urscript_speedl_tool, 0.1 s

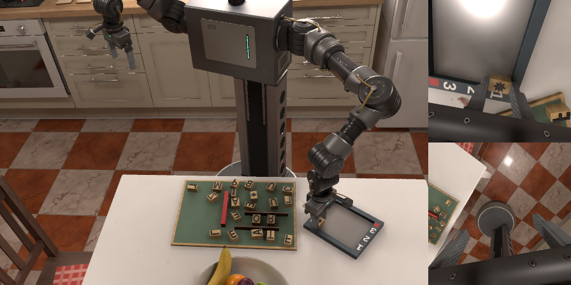R -407 807 1383, 0 100 0, -66 0 75, 110. L 228 1216 936, 0 100 0, -69 0 -72, 35. Camera 1999, -7 66 74, 99 10 0

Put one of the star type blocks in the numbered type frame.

speedl(in_tool([0.000, 0.000, 0.000, 0.00, 0.00, 0.00]), a=5) # right
rq_move(0) # right
speedl(in_tool([0.000, 0.000, 0.006, 0.00, 0.00, 0.00]), a=5) # left
rq_move(188) # left
